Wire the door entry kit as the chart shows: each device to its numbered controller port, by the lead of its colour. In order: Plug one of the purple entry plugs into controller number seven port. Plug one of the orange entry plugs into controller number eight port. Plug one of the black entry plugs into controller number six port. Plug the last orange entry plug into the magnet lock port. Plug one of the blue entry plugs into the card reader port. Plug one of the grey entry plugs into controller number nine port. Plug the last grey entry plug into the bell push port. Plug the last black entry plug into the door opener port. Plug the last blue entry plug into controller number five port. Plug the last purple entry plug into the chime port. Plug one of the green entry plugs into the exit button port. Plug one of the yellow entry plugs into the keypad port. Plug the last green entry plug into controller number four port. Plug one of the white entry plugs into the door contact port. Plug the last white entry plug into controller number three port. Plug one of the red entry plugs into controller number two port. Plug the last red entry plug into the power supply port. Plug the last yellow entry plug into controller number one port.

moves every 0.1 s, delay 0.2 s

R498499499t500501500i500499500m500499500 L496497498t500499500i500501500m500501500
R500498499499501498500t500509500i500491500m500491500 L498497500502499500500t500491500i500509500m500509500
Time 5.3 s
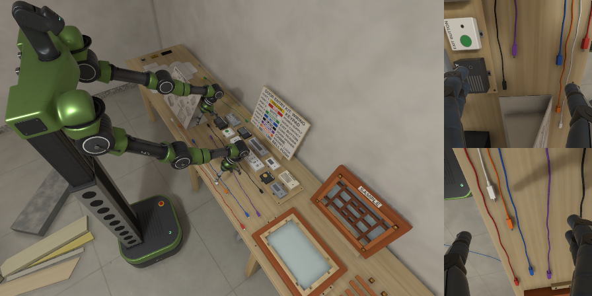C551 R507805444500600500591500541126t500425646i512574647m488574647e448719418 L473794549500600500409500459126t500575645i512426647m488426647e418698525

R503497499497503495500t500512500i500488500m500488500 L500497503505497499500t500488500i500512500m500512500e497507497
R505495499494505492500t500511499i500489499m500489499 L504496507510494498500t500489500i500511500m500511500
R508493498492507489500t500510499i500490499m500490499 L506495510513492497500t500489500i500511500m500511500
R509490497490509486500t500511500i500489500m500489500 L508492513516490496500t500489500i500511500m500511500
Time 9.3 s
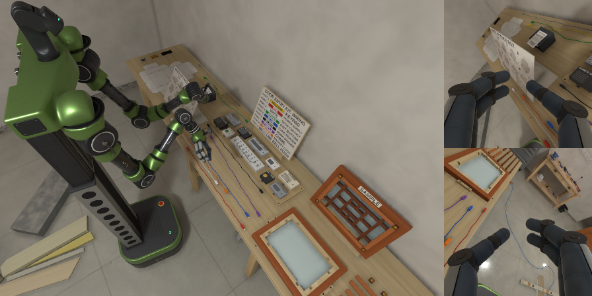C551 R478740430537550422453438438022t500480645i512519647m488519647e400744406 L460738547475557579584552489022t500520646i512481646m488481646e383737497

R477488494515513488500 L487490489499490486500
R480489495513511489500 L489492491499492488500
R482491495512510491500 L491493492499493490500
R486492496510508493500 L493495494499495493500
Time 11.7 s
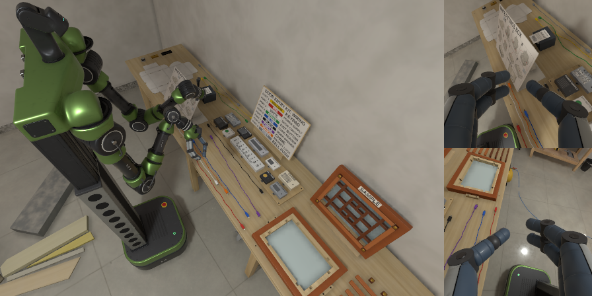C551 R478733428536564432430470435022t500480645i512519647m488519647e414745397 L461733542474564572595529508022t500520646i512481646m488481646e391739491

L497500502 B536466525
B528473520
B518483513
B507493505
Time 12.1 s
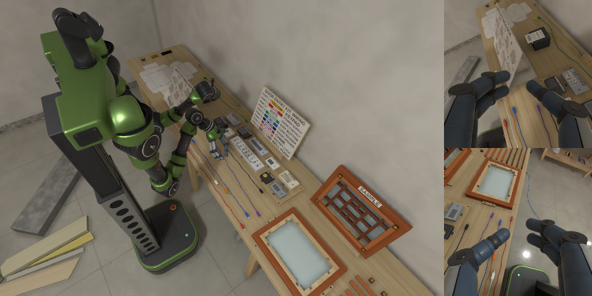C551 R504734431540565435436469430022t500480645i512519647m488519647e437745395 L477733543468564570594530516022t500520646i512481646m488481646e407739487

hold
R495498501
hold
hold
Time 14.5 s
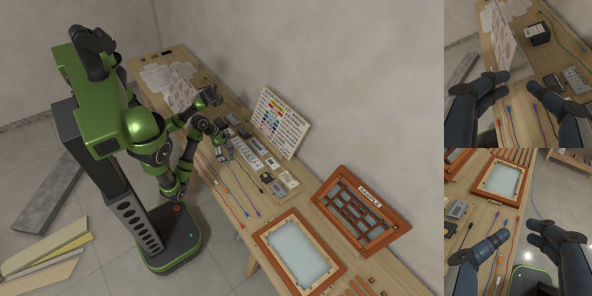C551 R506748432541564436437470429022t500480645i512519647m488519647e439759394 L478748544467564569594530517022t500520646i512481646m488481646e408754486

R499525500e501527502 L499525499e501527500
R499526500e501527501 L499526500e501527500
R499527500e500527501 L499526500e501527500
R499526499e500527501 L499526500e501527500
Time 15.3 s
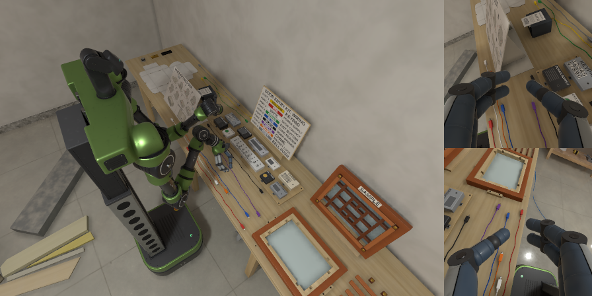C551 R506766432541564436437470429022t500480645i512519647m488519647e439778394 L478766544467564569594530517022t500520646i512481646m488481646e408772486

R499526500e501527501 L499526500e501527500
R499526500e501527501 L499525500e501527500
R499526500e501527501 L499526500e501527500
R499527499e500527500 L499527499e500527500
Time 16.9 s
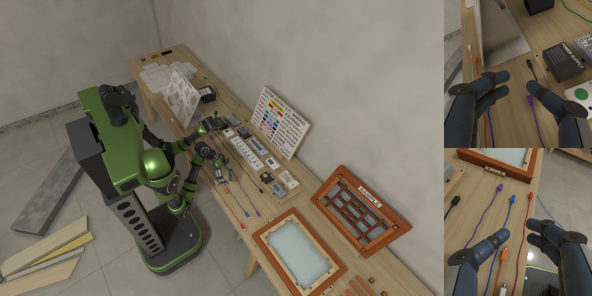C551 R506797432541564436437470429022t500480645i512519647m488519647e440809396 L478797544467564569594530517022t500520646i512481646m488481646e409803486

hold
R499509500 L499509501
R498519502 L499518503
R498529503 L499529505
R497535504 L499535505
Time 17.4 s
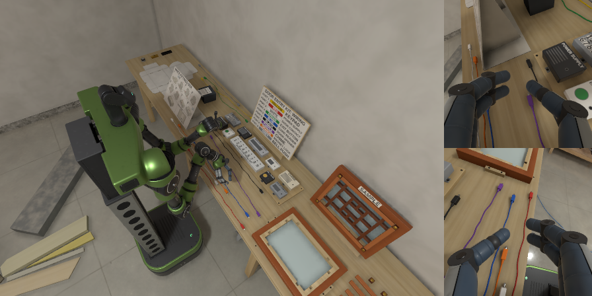C551 R506798432541564436437470429022t500480645i512519647m488519647e439809394 L478798544467564569594530517022t500520646i512481646m488481646e408803486

R498537503 L498538504
R498536502 L499536502
R499531500 L499531501
R499525500 L499525500
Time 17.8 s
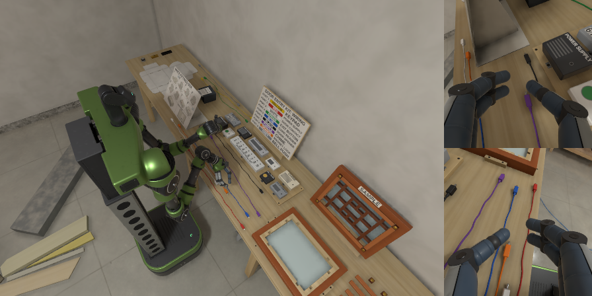C551 R505810434541564435436469429022t500480645i512519647m488519647e436810389 L478810546467564569594530517022t500520646i512481646m488481646e403805486

R499516499 L499516500
hold
hold
hold
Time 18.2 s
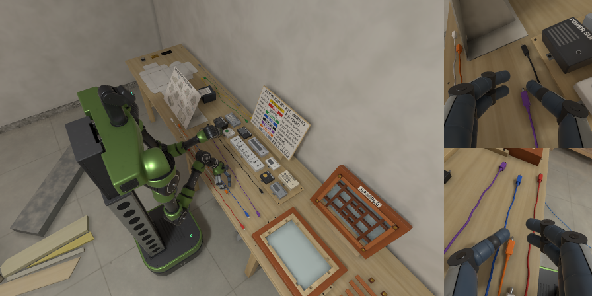C551 R505818434541564435437469429022t500480645i512519647m488519647e435810386 L478818546467564569594530517022t500520646i512481646m488481646e401806485

hold
L501510496500499500500
L503521494
L503529492500499500500
R499499500500500499500 L503530493500499500500
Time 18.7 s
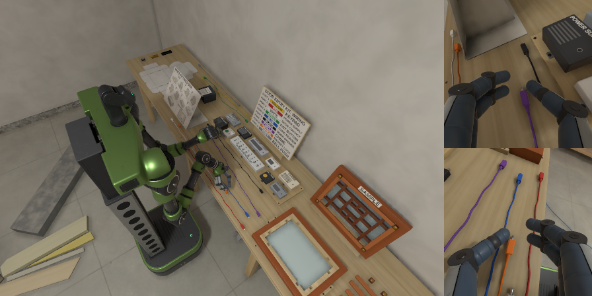C551 R505818434541564436437470429022t500480645i512519647m488519647e435810386 L478820546467564569594530518022t500520646i512481646m488481646e400806485

L502526495
L501521497
L500513498
hold
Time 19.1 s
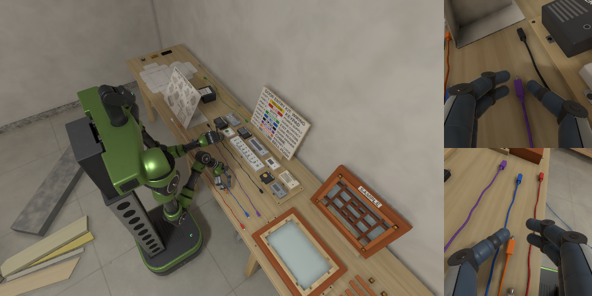C551 R505818434542564436436470429022t500480645i512519647m488519647e435810386 L479829544465564569593530519022t500520646i512481646m488481646e399806484

hold
hold
Lt500496500i500505500m500505500
hold
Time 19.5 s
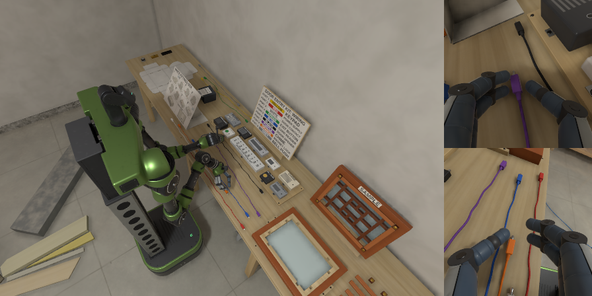C551 R505818434542564436436470429022t500480645i512519647m488519647e435810386 L480831544466564569594529519020t500519645i512481646m488481646e399806484

Lt500496500i500505500m500505500
Lt500497501i500505500m500505500
Lt500497501i500505500m500505500
Lt500496501i500505500m500505500
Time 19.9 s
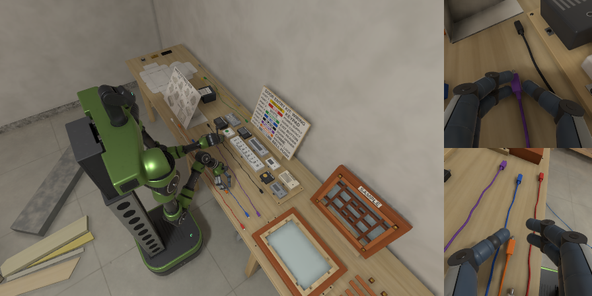C551 R505818434542564436436470429022t500480645i512519647m488519647e435810386 L480831543466564569594530519010t500514645i512487647m488486647e399806484

Lt500501500i500505500m500501500
Li500505500
Li500505500
Lt500488496i500506497m500509497
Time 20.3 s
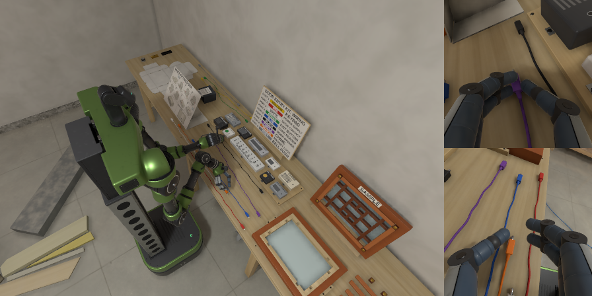C551 R505818434542564436436470429022t500480645i512519647m488519647e435810386 L480831543466564569594530519006t500513646i512492647m488487647e399806484

Lt500479490i500512493m500516493
Lt500473485i500516490m500523489
R500494499 Lt500477487m500524488
R500484499 Lt500480488i500510494m500525488
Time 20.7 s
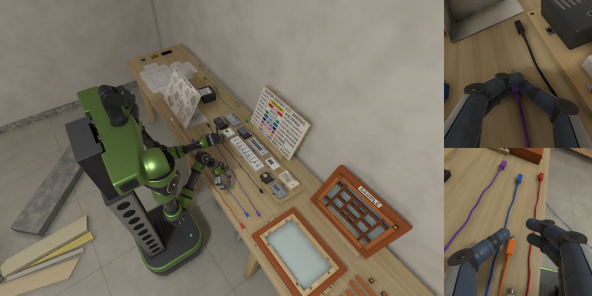C551 R505818434542564436436470429022t500480645i512519647m488519647e435810386 L480831543466564569594530519000t500507643i512501643m488487647e399806484

R501472495 L498495499500500498500t500480489m500526488
R503463488 L500485496501501495500
R507460478 L502474493501502490500t500483491i500508496m500524488
R511464466 L504465490500503486500t500488495i500503498m500520491
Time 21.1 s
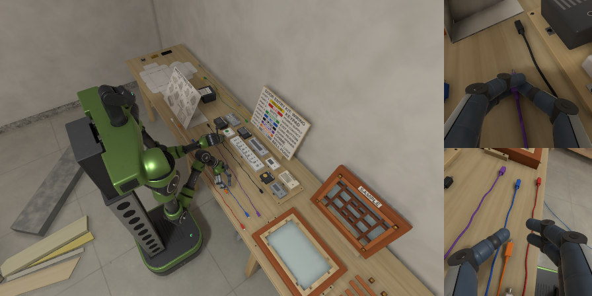C551 R506811432542564436436470429022t500480645i512519647m488519647e436810388 L480830543467565569594528519000t500507643i512502642m488486647e399807484

R513471460500500500500 L506460487498504483500t500494499i500499501m500516494
R513477459 L509457484495505480500t500494498
R511481464500500500500 L511457481493506479500
R509484471 L512458480492507479500t500492496
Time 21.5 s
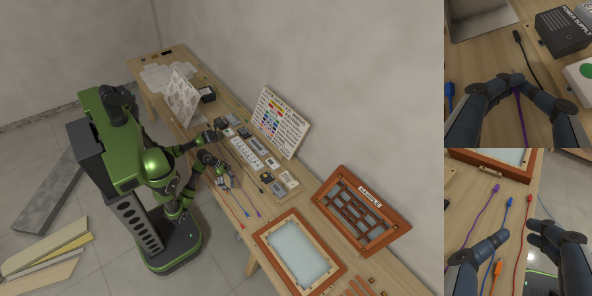C551 R510800421542565436437470429022t500480645i512519647m488519647e435810387 L482818539482571569598511514000t500508645i512500643m488487647e395807483

R507488479 L513461478491508479500
L515463476490509480500
L516466474488510481500t500490495i500503498m500517492
L518469472487511482500t500492497i500501499m500515493
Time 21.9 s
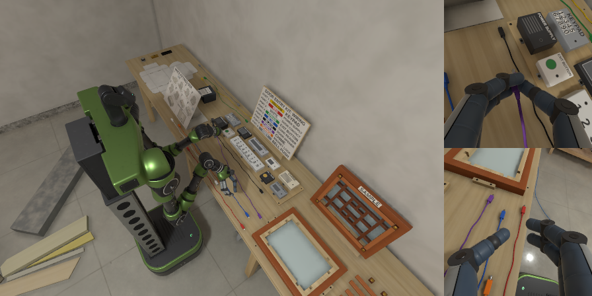C551 R513796413542565436437470428022t500480645i512519647m488519647e435810386 L487805532507579561599487505000t500508644i512500643m488487647e394808482

L519473469487512483500
L521477467486513484500t500493497
L523480465485513486500t500492497
L524484464484514487500t500489496i500503499m500517493
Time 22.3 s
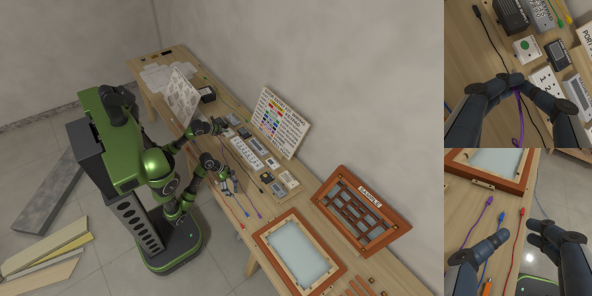C551 R513796412542564436437470429022t500480645i512519647m488519647e435810386 L495796521530583546595468496000t500509644i512500643m488487647e394808483

L526487463483514489500t500487494i500505498m500519492
L527491463482514490500t500484492i500507497m500521490
L530493463481514492500t500482490i500508495m500523488
L532496464480514494500t500481489i500509494m500526487
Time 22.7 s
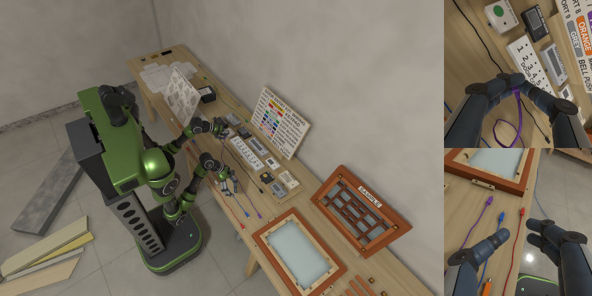C551 R513796412542564436437470429022t500480645i512519647m488519647e435810386 L504791509547585524588454489000t500508644i512501643m488487647e397807483

L535499466479514496500t500480489i500509494m500527486
L537502469478513498500i500509495
L541505474478511500500
L544508480477510502500
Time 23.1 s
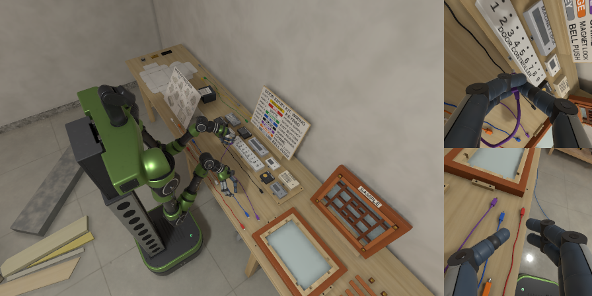C551 R513796412542564436437470429022t500480645i512519647m488519647e435810386 L516791496553585496584447487000t500507644i512502642m488487647e404805485

L547511487477508504500
L548514496477506507500
L547517503478503509500
L545520509479501511500
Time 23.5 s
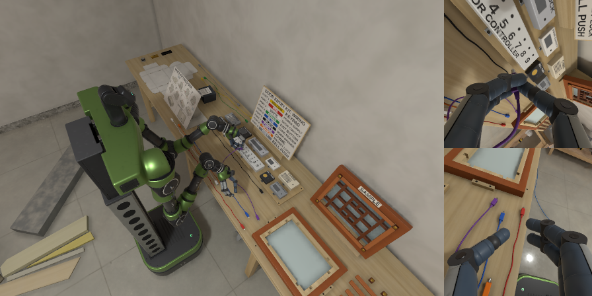C551 R513796412542564436437470429022t500480645i512519647m488519647e435810386 L531794490547582469585448492000t500507644i512502642m488487647e417799490

L540523512480500512500
L534525514482499513500
L527525513485498513500
L520526511489498513500
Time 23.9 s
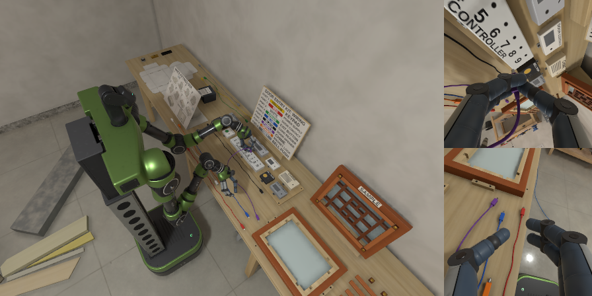C551 R513796412542564436437470429022t500480645i512519647m488519647e435810386 L546802493536578449591459502000t500507644i512502642m488487647e430790496

L513524508493499512500t500481490m500528485
L508522505495499511500
L504517503497499508500
Lt500483492i500507496m500526486
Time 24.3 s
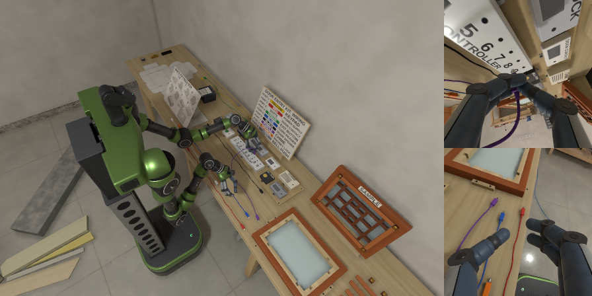C551 R513796412542564436437470429022t500480645i512519647m488519647e435810386 L551810496525576441596474507000t500507644i512502642m488487647e439782500

L499504500500500502500t500489496i500503499m500522490
Lt500495499i500498501m500518492
L499499499501500500500m500517492
Lt500493497
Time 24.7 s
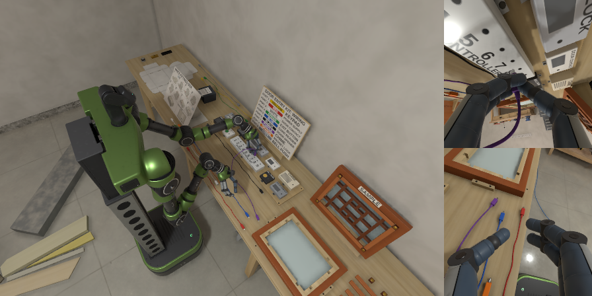C551 R513796412542564436437470429022t500480645i512519647m488519647e435810386 L552813496522577440597478508000t500509645i512501643m488487647e440780501

L499499500m500516493
hold
hold
hold
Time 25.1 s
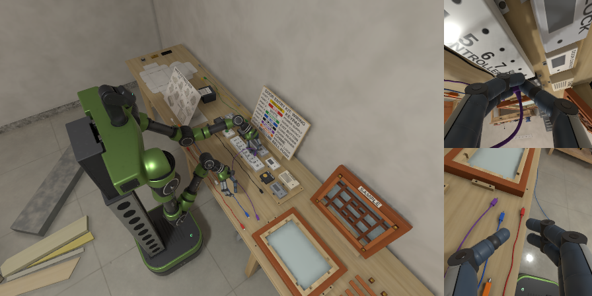C551 R513796412542564436437470429022t500480645i512519647m488519647e435810386 L552813496522577440597478508000t500510645i512500643m488488647e440780501

hold
L499499500
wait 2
L498501501502500496500
L498504501504500493500
L498506501504500493500
L498507500
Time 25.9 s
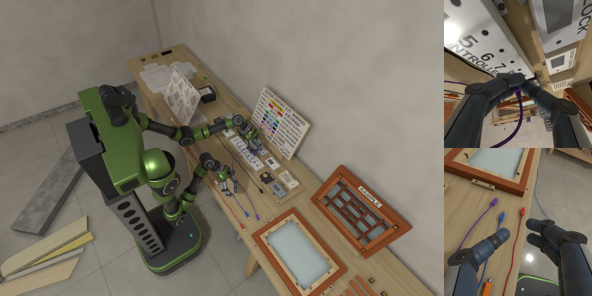C551 R513796412542564436437470429022t500480645i512519647m488519647e435810386 L552813497525577442596475507000t500510645i512500643m488488647e439782500

L499507500
L499508499
L499508499
L499507499
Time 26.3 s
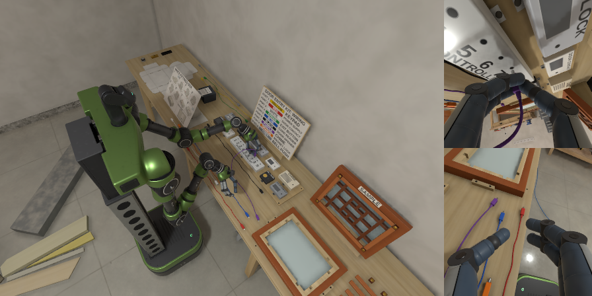C551 R513796412542564436437470429022t500480645i512519647m488519647e435810386 L552816497528578443595471507000t500510645i512500643m488488647e437783500

L498507499
L498509498t500489495i500502499m500517492
L498510498t500486494i500504498m500519491
L499510498t500484492i500506497m500521490
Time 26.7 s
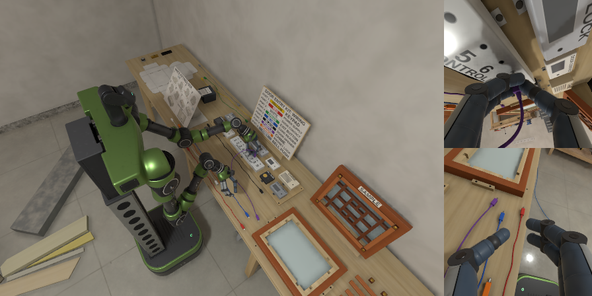C551 R513795412542564436437470429022t500480645i512519647m488519647e435810386 L552817497528577443595470507000t500510645i512500643m488488646e437783500

L499510498t500481491i500507496m500523489
L498511498t500479489i500508495m500524487
L498511498t500478488i500509495m500525487
L498511498
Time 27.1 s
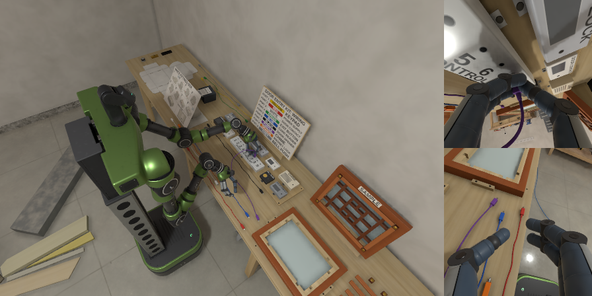C551 R513795412542564436437470429022t500480645i512519647m488519647e435810386 L552818497528577443595470507000t500509645i512503641m488488646e437783500

Lt500479489
L498508498
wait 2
L498504498
L498501499
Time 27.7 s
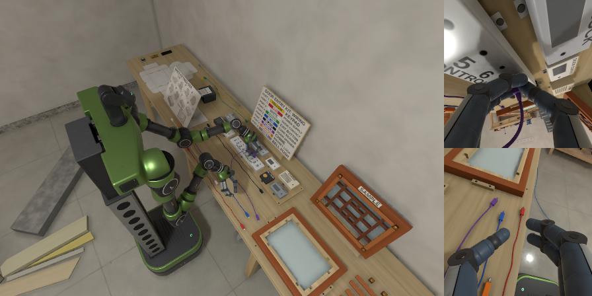C551 R513795412542564436437470429022t500480645i512519647m488519647e435810386 L552819496528577443595470507000t500509644i512504641m488488646e437783500

L498498500
L498496500
hold
Lt500481491i500505497m500524488
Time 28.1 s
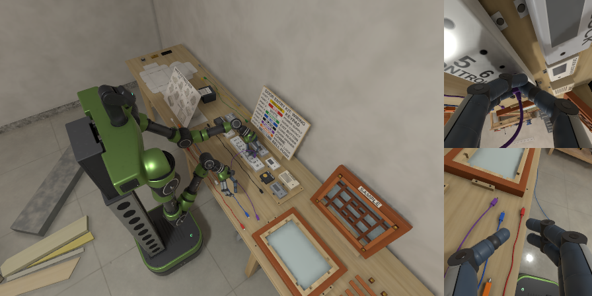C551 R513796412542565436437470429022t500480645i512519647m488519647e435810386 L552819497528577443595471507000t500509644i512504641m488488646e437783500

Lt500485494i500503499m500522490
L499497500t500483491i500504497m500523488
Lt500480489i500507496m500525487
Lt500479488i500508495m500526486
R497502504 Lt500489495i500504498m500514494
R494507512 Lt500501500i500500501m500501500
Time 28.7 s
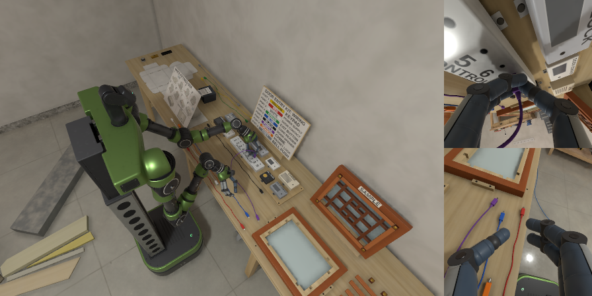C551 R513796412542564436437470429022t500480645i512519647m488519647e435810386 L552819497528578443595471507000t500508645i512503641m488488646e437783499

R490514522 L498498500t500502500i500498500m500499500
R487520532 Lt500503500i500497500m500498500
R485524539 L498500500t500503500i500496500m500497499
R484527542 L499501500t500507500i500486502m500493499
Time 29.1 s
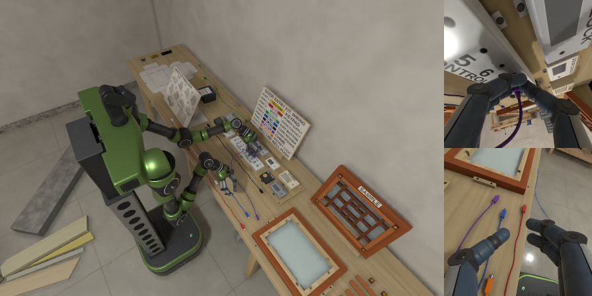C551 R511799417542564436437470429022t500480645i512519647m488519647e435810386 L552818497528578443595471507000t500511645i512502642m488485647e437783500

R485530538 L497497503500500499500t500508501i500484504
R488532530 L495488506501499497500t500506500i500485503m500498500
R492532519 L490478512502499495500t500503500i500491502
R495529510 L486470516502498494500i500495502
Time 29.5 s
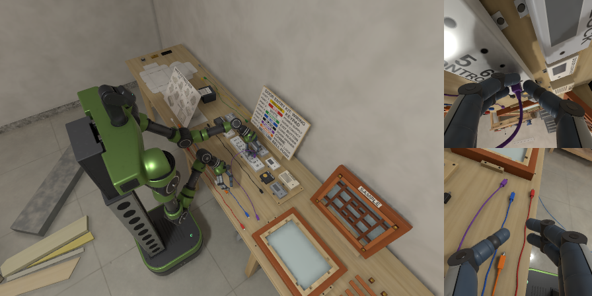C551 R507808430542564436436470429022t500480645i512519647m488519647e436810388 L552818497528577443595470507017t500518645i512489644m488479646e437784500

R497522504 L480465522503498493500i500497501
R498513501 L474463526503497493500i500498501
L470463529503497493500
L468467530502497494500
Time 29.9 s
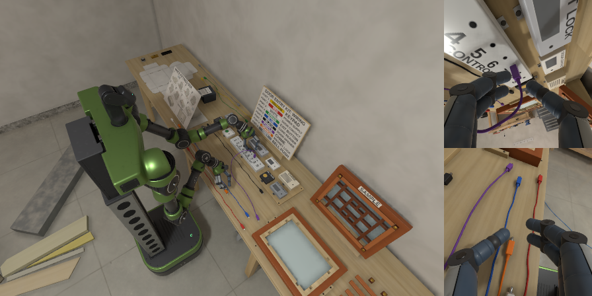C551 R505817434542564436436470429022t500480645i512519647m488519647e435810386 L547808503535577446593463508021t500520645i512482646m488481646e431788501

L468473528502497495500
L471479525502497496500
L474484521
L478488518501498498500
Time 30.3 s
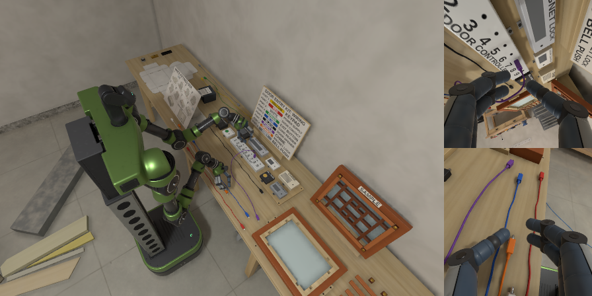C551 R505818434542564436437470429022t500480645i512519647m488519647e435810386 L537798513543576450589457511022t500520645i512481647m488481646e423793503

L484492513
hold
hold
L498499500
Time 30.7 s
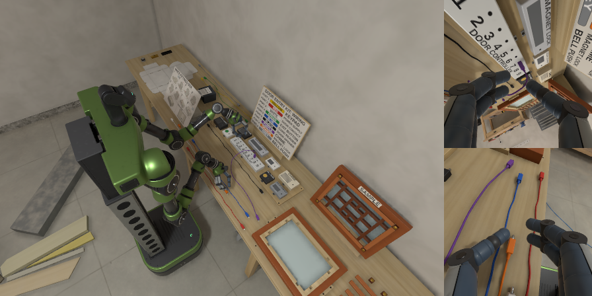C551 R505818434542564436437470429022t500480645i512519647m488519647e435810386 L530794519545575452588454512022t500520645i512481647m488481646e420794504

hold
hold
R498510503500501500500
R497521505
R497529507
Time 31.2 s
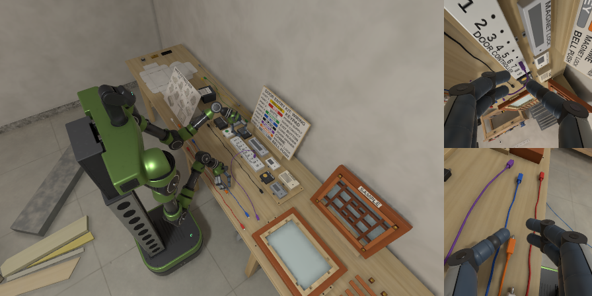C551 R505818434542564436437470429022t500480645i512519647m488519647e435810386 L530794520545575452588454512022t500520645i512481647m488481646e420794504

R496530506
R497526504
R497521502500500500500
R499513500
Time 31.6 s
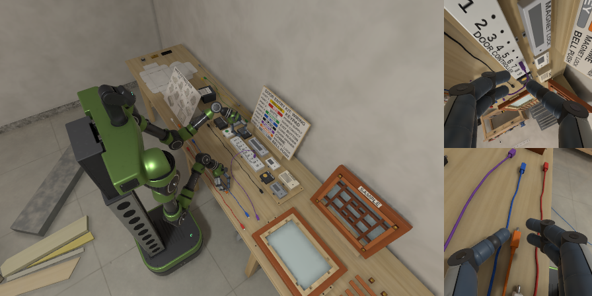C551 R504827436541564435436470429022t500480645i512519647m488519647e434810385 L530794520545575452588455512022t500520645i512481647m488481646e420794504

R499506500
hold
R498504499t500498501
Rt500497501
